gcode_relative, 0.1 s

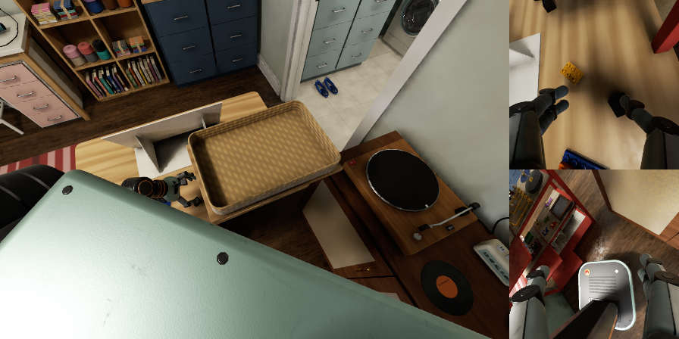R 170 -175 765, 48 34 -81, 0 -92 -39, 126, tips 0 -75 146, 12 74 147, -12 74 147. L 328 372 888, 48 -30 -82, -79 -56 -26, 75, tips 0 47 146, 12 -45 146, -12 -45 146. Base. Camera 109 24 1669, 44 18 -88, 37 -93 0

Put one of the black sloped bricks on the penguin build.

T2 G91 G1 X-3.5 Y3.4 Z-0.4 A0.4 B0.5 C-0.1 S79.9
